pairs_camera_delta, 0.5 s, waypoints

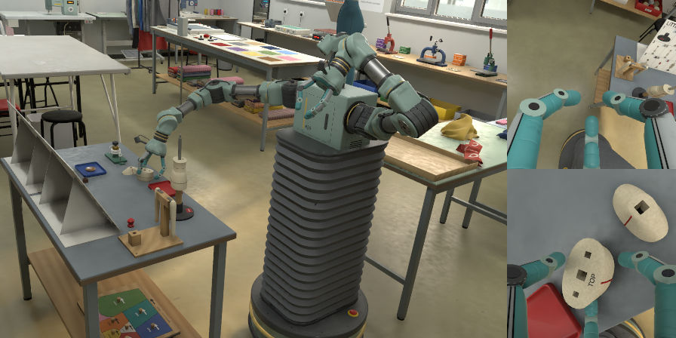R -459 14 2090, -39 92 8, 45 11 88, 74, tips 0 -45 147, 39 23 147, -39 22 146. L 156 -172 1443, -61 79 -3, -79 -61 2, 32, tips 0 24 146, 21 -12 146, -21 -12 146. Base. Camera 882, 8 -92 -38

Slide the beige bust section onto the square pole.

R: position x=+0 y=+0 z=+0 grip=-25 thumb thumb_x=+0 thumb_y=+6 thumb_z=+0 index index_x=-9 index_y=-6 index_z=+0 middle middle_x=+8 middle_y=-4 middle_z=+0 | L: position x=+0 y=+0 z=+0 grip=+1 thumb thumb_x=+0 thumb_y=+1 thumb_z=+0 index index_x=+0 index_y=+1 index_z=+0 middle middle_x=+1 middle_y=+0 middle_z=+0 | base forward=+0 left=+0 turn_left=+0.0
